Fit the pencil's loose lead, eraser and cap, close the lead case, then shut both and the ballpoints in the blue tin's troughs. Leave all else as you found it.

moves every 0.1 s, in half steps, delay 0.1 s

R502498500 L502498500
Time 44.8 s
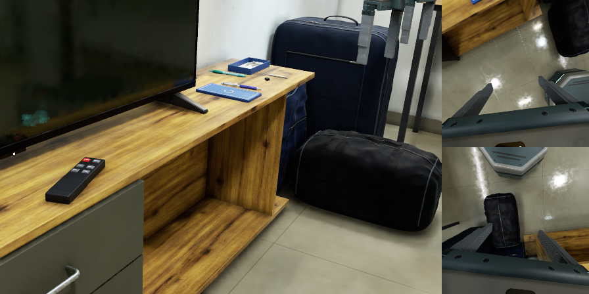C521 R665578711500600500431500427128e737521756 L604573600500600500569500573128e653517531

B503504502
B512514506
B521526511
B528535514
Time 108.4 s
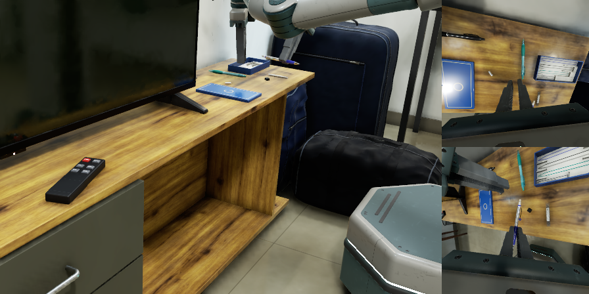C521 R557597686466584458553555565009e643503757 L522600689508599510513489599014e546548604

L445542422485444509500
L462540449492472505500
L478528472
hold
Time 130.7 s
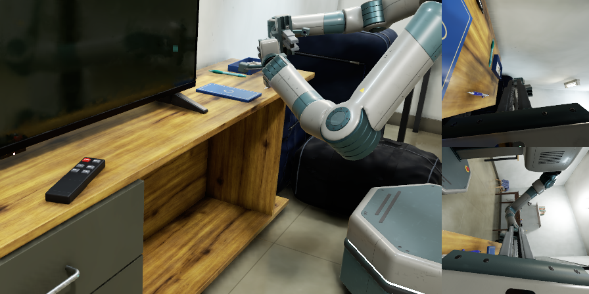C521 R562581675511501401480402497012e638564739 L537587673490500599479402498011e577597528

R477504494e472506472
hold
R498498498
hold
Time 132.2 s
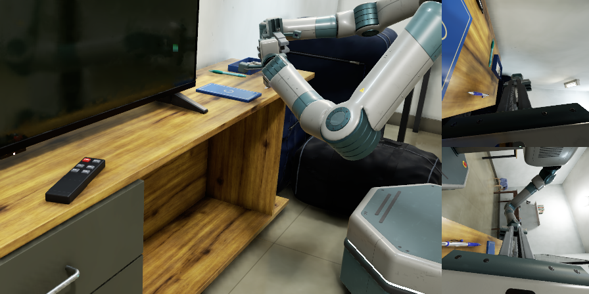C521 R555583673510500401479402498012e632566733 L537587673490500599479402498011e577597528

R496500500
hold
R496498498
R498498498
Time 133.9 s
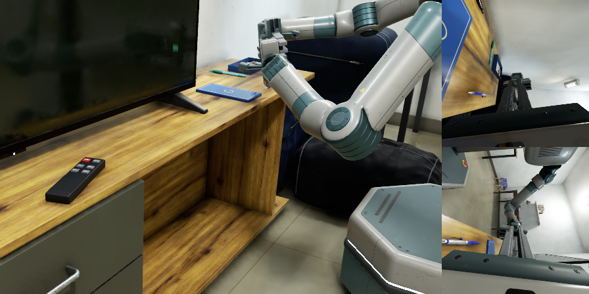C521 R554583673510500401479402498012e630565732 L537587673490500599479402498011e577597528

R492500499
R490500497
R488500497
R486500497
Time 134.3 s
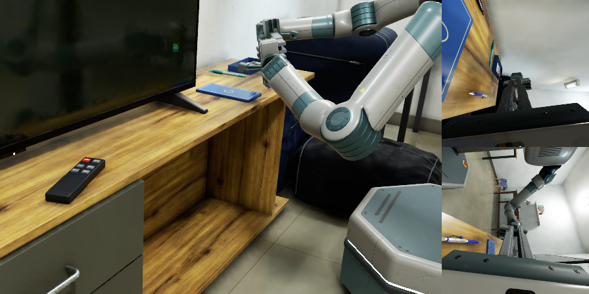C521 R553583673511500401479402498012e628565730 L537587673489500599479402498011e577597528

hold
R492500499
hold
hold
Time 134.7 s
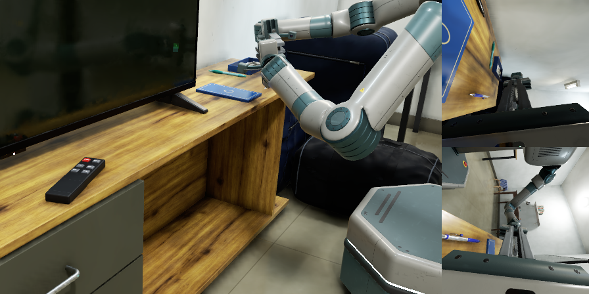C521 R552584673512500401479402498012e626564729 L536587673488500599479402498011e577597528

L514494503500504500519
hold
hold
L502496502
L502498496
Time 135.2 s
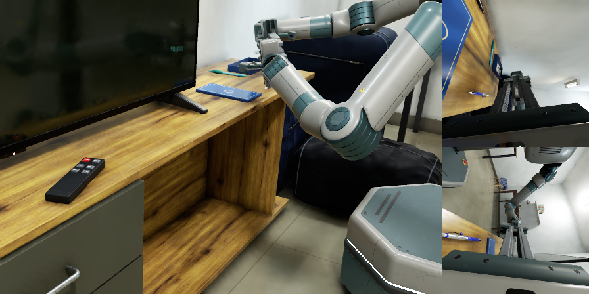C521 R551584673510500401479402498012e627564729 L537587673489500599479402498030e577596528

L505498469
R502498502502498502500 L509498435
R499504514515492511500 L513498393
R496510528532486523500 L513496368
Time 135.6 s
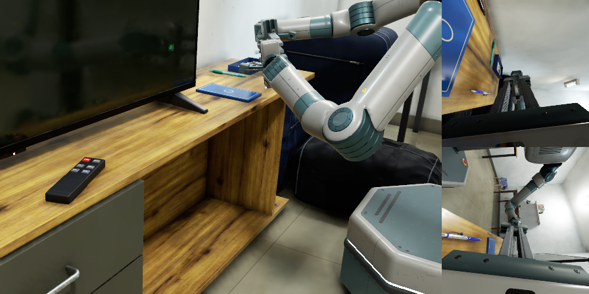C521 R551584673510500401479402498012e626564729 L538587669490500599479402498030e578596524

R494518549551476538500 L515496372
R492526567568468548500 L513494395
R487530581577464556500e457390516 L509496435
R483530590583462559500 L505496467
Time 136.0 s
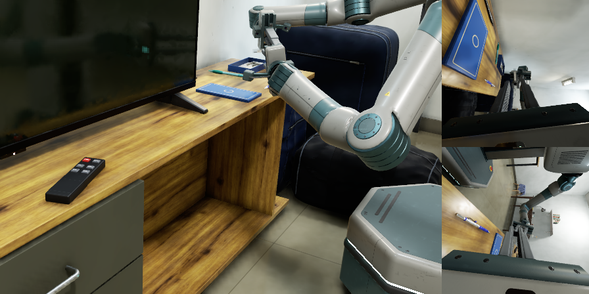C521 R550587679519526405499404473012e620554729 L540587649490501599479402499030e587593507

R482530596583458557500
R480526598583454555500
R480524600582444545500
R480520602583438535500
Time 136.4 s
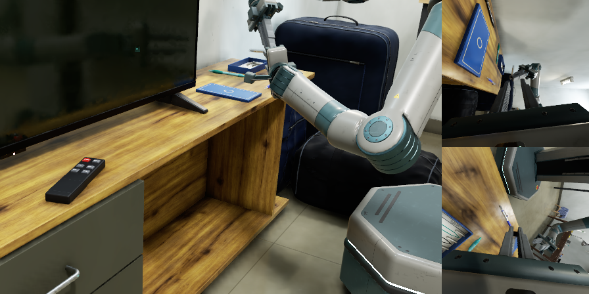C521 R547592694522571433538431438012e617538734 L540586644490500599479402498030e590593504

R481516604582432525500e468422479
R479512604584432521500
R477510604582432521500
R474512600576436520500
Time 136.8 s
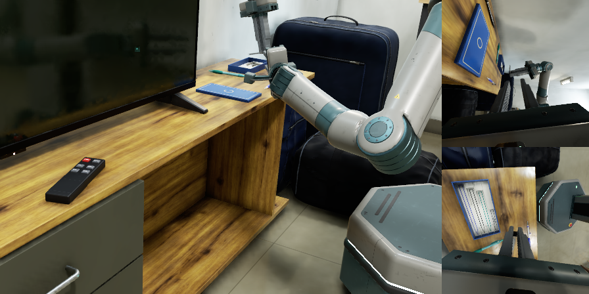C521 R543596711522596482571471436012e613525732 L540586644490500599479402498030e590593504

R477524588555452513500
R482536570533472509500
R490532543514488505500
R496520522
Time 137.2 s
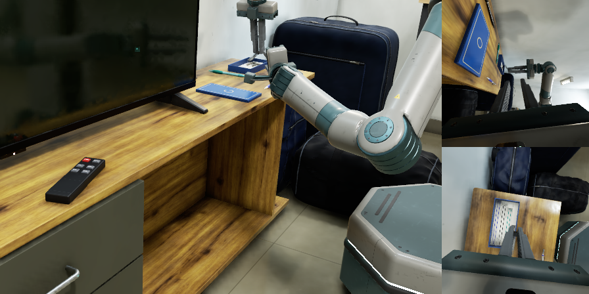C521 R539600726513597522589498454012e612521732 L540586644490500599479402498030e590593504

hold
hold
hold
hold
R508514497
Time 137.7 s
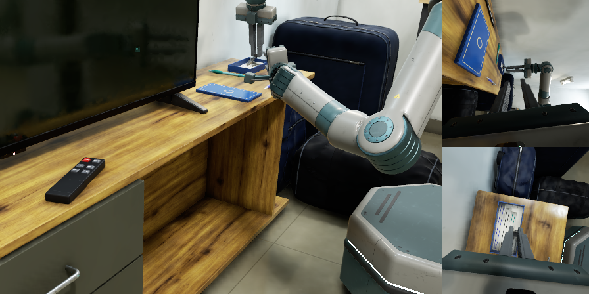C521 R538602729512596524590500456012e612522732 L540586644490500599479402498030e590593504

R509526493
R509534491
R505530492
R501520494
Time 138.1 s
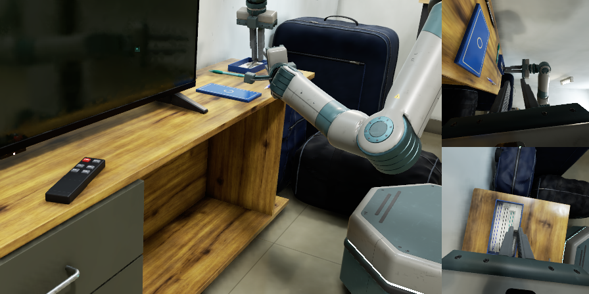C521 R539606728512596524590500456012e613525732 L540586644490500599479402498030e590593504

hold
hold
hold
hold
R502498500500500500510
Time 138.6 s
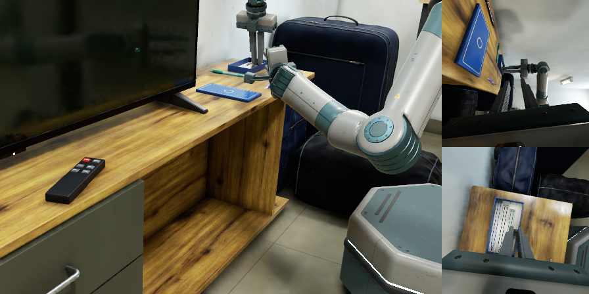C521 R539608727512596524590500456012e612526731 L540586644490500599479402498030e590593504

R502498500500500500508
hold
hold
R502484500
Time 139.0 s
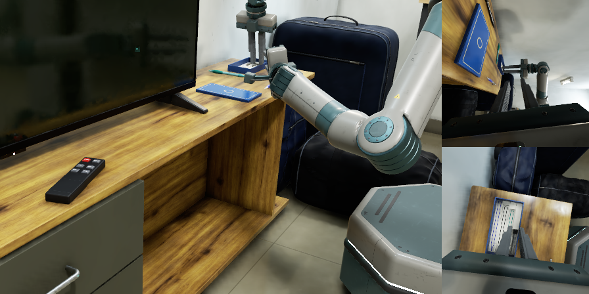C521 R539608727512596524590500456020e612526731 L540586644490500599479402498030e590593504

R504458496
R505448467494500502500e501472506
R509460419488500505500e504482506
R514480376483500507500e500496500
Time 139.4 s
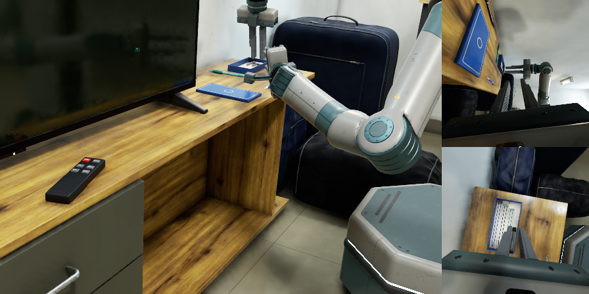C521 R539603725511597523590500456020e613524732 L540586644490500599479402498030e590593504

R518496350481502510500e500512496
R519502342479502510500e495520490
R521504338477502510500e491526485
R519506338477502510500e486526479
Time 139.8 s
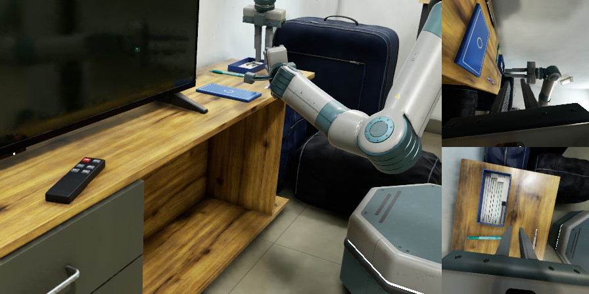C521 R542602701506599513590501455020e613524732 L540586644490500599479402498030e590593504

R519508344479502510500
R517518366483502507500
R514532399
R509534437
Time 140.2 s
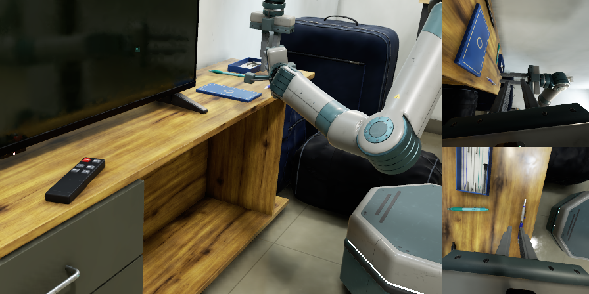C521 R545604676501600502589501454020e611528729 L540586644490500599479402498030e590593504

R507524465496500500500
hold
hold
hold
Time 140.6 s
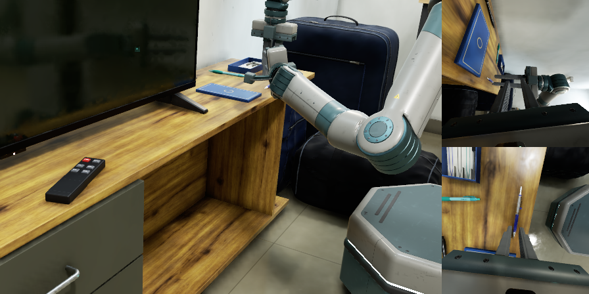C521 R545608670500600500589500454020e609532726 L540586644490500599479402498030e590593504

hold
hold
hold
R502498504
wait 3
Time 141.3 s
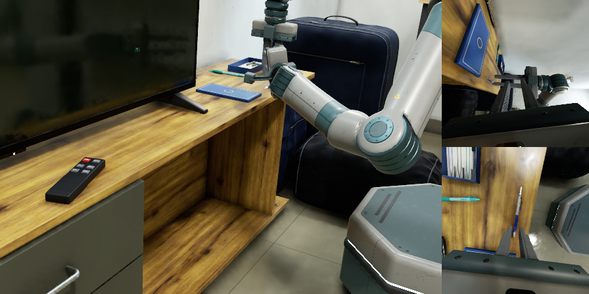C521 R545608671500600500589500454020e609532726 L540586644490500599479402498030e590593504

hold
R500514500
R500528498500498500500
R500536498
R500532498
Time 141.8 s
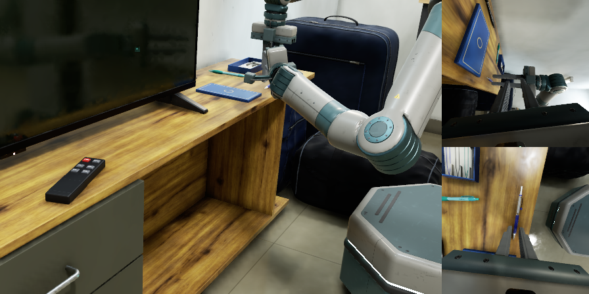C521 R545611670500600500589500455020e609533726 L540586644490500599479402498030e590593504

R500520498
R502510500500500502500
hold
hold
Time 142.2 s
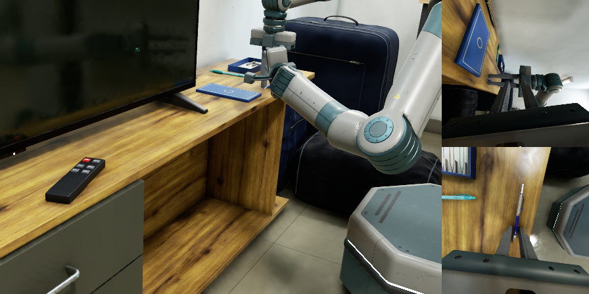C521 R545615670500600500589500455020e609536725 L540586644490500599479402498030e590593504

R502498500
hold
R502498500500500500480
hold
hold
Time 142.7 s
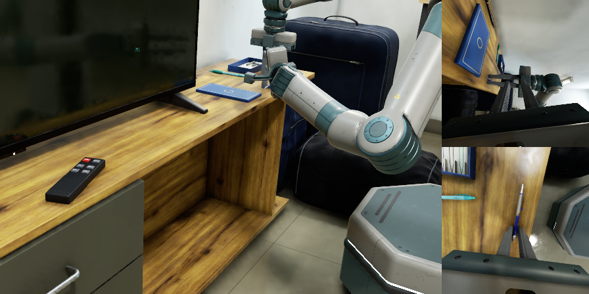C521 R545615670500600500589500455010e609536725 L540586644490500599479402498030e590593504

hold
R500484500
R500460500
R493440517500500504500
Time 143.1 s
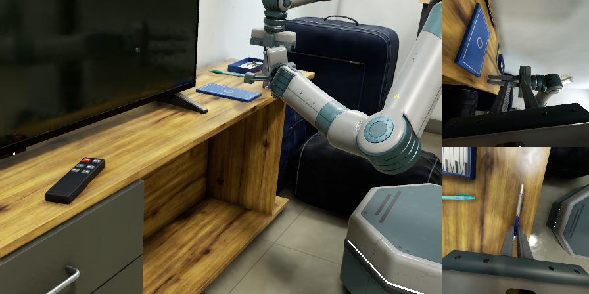C521 R545614670500600500589500455009e609536725 L540586644490500599479402498030e590593504

R482430546501500512500e515456533
R466438579502502520500
R455456606502502528500
R444470627505504532500
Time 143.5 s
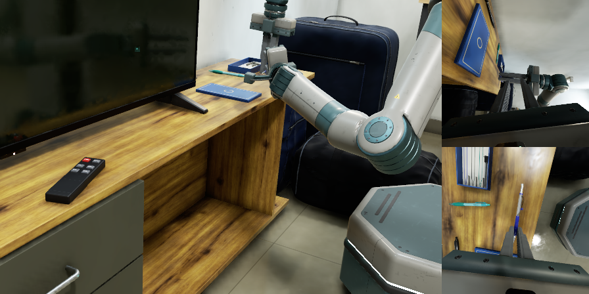C521 R541604678493600501589507455009e611530729 L540586644490500599479402498030e590593504

R441478635505504536500
R439480640505504536500
R439482640505504538500e559500555
R441484637505504536500
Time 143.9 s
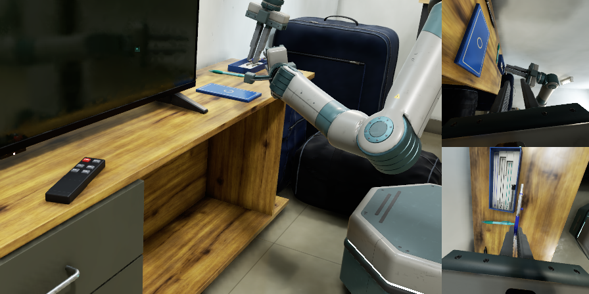C521 R531600700474597503585524453009e621528740 L540586644490500599479402498030e590593504

R443490631505504534500
R453504612504502526500
R465522585503502518500
R480526554
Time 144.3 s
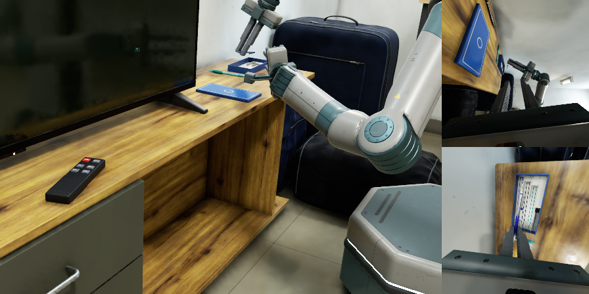C521 R522600721458591506579539452009e629529747 L540586644490500599479402498030e590593504

R490520527
hold
hold
hold
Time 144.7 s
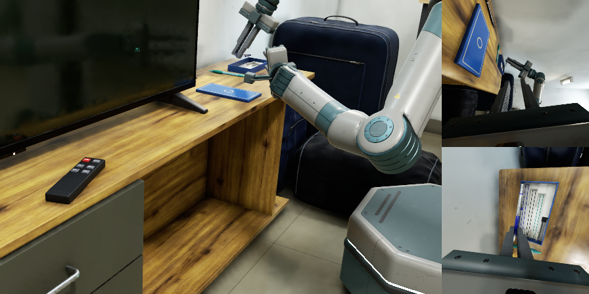C521 R520603726456589507577542452009e630532747 L540586644490500599479402498030e590593504

R502498500
R502500500
R504512502
R506526501
R506534503
R504530506
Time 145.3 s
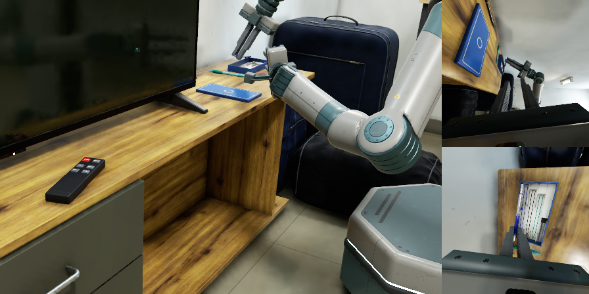C521 R520605726456590507577542452009e630533747 L540586644490500599479402498030e590593504

R504520504
hold
hold
hold
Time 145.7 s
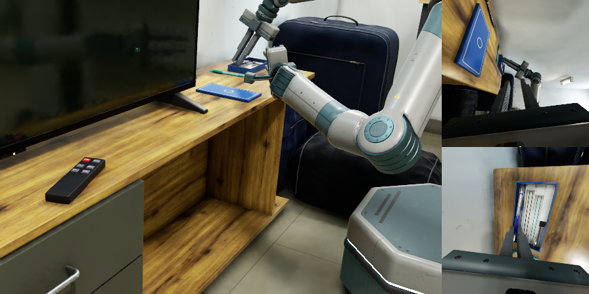C521 R521609726456589507577542452009e631536747 L540586644490500599479402498030e590593504

R502498500500500500510
R502498500500500500507
hold
hold
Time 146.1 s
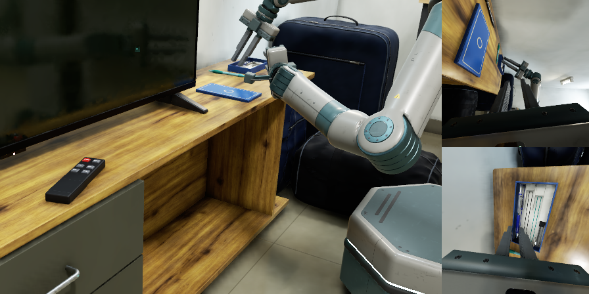C521 R521610726456589507577542452016e631536747 L540586644490500599479402498030e590593504

R500492500
R500470498500502500500
R500448496496508498500
R495450484487532491500e470472482
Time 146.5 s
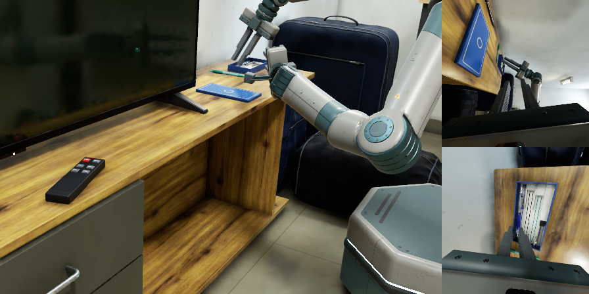C521 R521607726456590507577542452016e631535747 L540586644490500599479402498030e590593504

R492468473477556484500e445478460
R487486461468576477500e427488440
R484494457466586475500e424494430
R486498455468590475500
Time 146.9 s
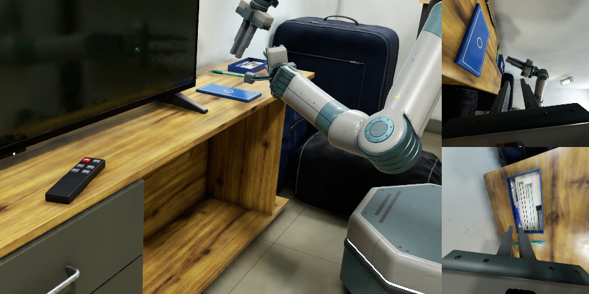C521 R519602722467594507561527425016e624531743 L540586644490500599479402498030e590593504

R486498453472592474500
R486498453478592474500
R486498453482592473500
R486502453486590473500
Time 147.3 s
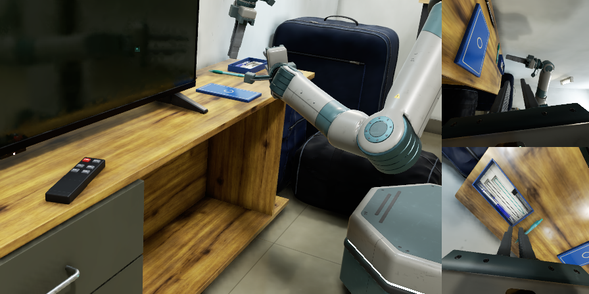C521 R516602714484599504516506402016e612531730 L540586644490500599479402498030e590593504

R484506451488584475500
R482522453490560481500
R482532457495534490500
R490530473500514496500
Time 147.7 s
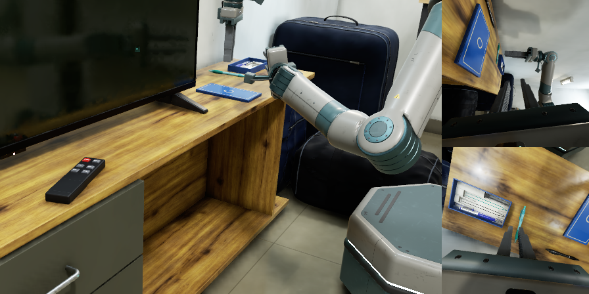C521 R513605707499600500474500404016e600530711 L540586644490500599479402498030e590593504

hold
R502504496
hold
hold
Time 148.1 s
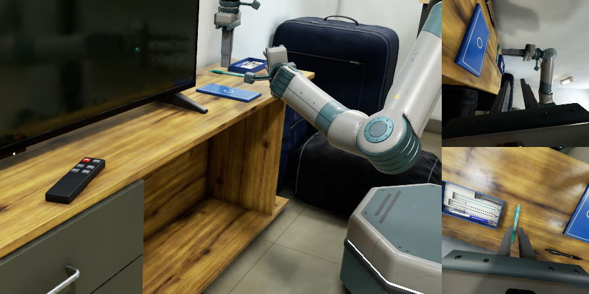C521 R512608704500600500470500405016e596531703 L540586644490500599479402498030e590593504

hold
R504514500500502500500
R506528501498504500500
R508536499
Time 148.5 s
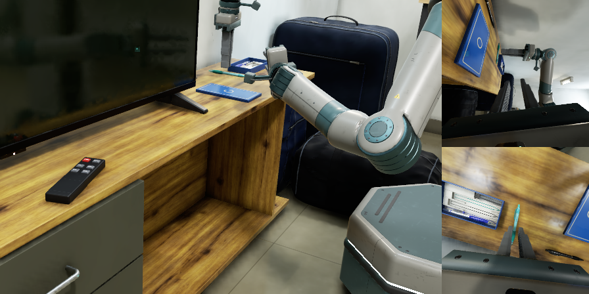C521 R512609704500600500470500405016e596532703 L540586644490500599479402498030e590593504

R508532501500504502500
R506520499
hold
hold
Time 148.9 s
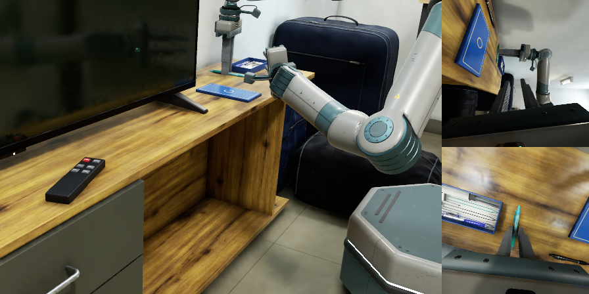C521 R512614704500600500468500405016e597535703 L540586644490500599479402498030e590593504

hold
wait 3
R506496499
hold
hold
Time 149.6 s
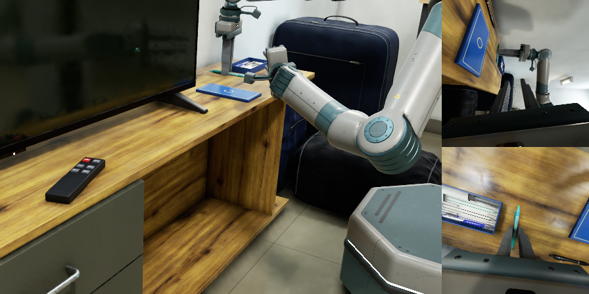C521 R512614704500600500468500405016e597535703 L540586644490500599479402498030e590593504

hold
hold
R502498500500500500484
hold
hold
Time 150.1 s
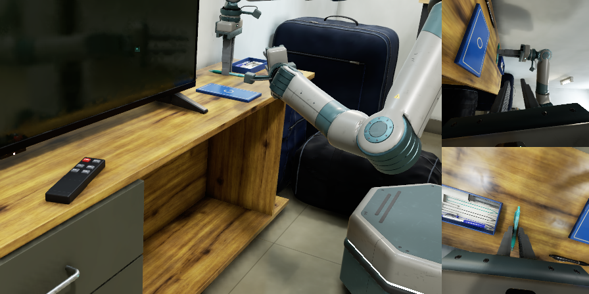C521 R513614704500600500468500405014e598535704 L540586644490500599479402498030e590593504

hold
R504482500
R504454500e499474512
R511434507500486500500
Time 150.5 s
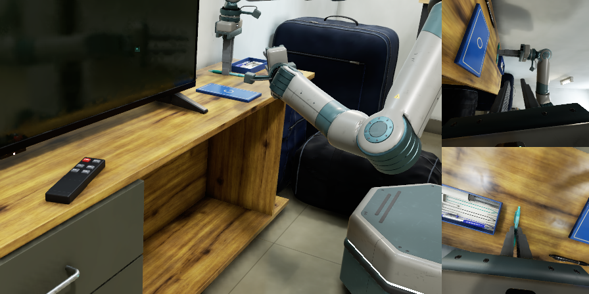C521 R513614704500600500468500405008e597535703 L540586644490500599479402498030e590593504

R522432520498460500500
R535446535498434500500
R544466543498414498500
R548478548500404500500
